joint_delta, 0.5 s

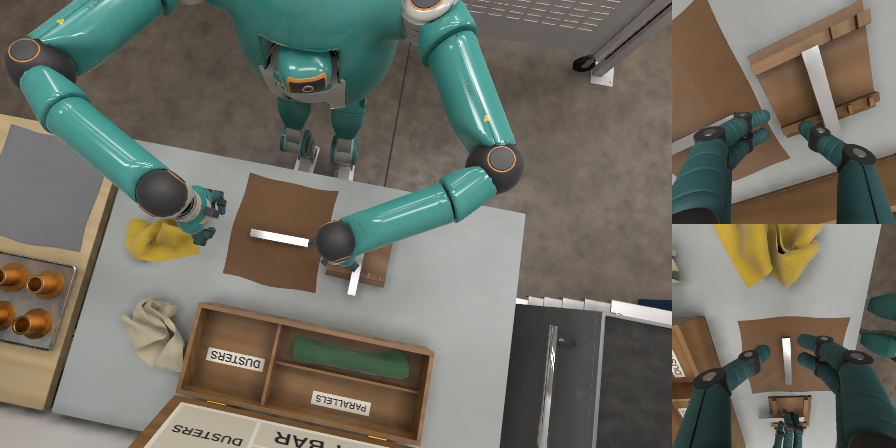R joints 103 53 -76 94 101 -90 -117, 489 -121 1013, -1 1 -100, -100 0 1, 29, tips 0 -24 145, 12 22 147, -12 22 146. L joints 93 53 -78 94 -88 83 122, 501 150 920, 0 0 -100, 46 89 0, 31, tips 0 25 146, 12 -23 147, -12 -24 147. Torso joints 469. Base. Camera 578 163 1804, -16 -3 -99, -20 98 0

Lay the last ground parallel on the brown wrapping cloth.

R500500500500500500500499t500500500i500500500m500501500 L480551502503502492635501t500499500i500500500m500500500 B500500500
